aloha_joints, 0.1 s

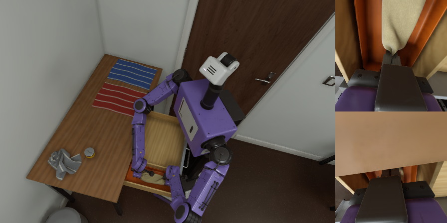R joints 56 1 79 69 37 81 -95, 399 71 25, 0 0 -100, -51 -86 0, 7. L joints 74 41 39 124 -127 -62 94, 225 175 24, 0 0 -100, -51 -86 0, 7. Torso joints 843. Base. Camera 521 452 1365, -29 -50 -82, -94 32 14
[1.294, 0.715, 0.688, 2.156, -2.219, -1.079, 1.633, 0.07, 0.973, 0.019, 1.371, 1.204, 0.648, 1.414, -1.661, 0.07, 0.843, 0.000, 0.000, 0.000]

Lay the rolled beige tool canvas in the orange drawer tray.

[1.289, 0.704, 0.690, 2.152, -2.217, -1.097, 1.648, 0.38, 0.973, 0.019, 1.371, 1.203, 0.648, 1.413, -1.661, 0.38, 0.843, 0.000, 0.000, 0.000]
